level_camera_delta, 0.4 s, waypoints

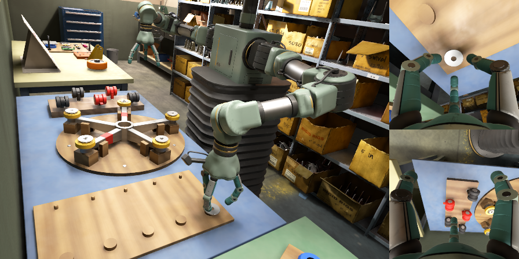R -225 301 1418, 0 100 0, 10 0 -99, 142, tips 0 -82 147, 71 41 147, -71 41 147. L 113 468 577, 0 100 0, -51 0 86, 56, tips 0 36 147, 31 -18 146, -31 -18 146. Base. Camera 523, 5 42 91, 99 -12 0

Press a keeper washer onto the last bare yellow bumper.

R500500500 L497525500500500500493t500495500i496502500m504501500 B500500500
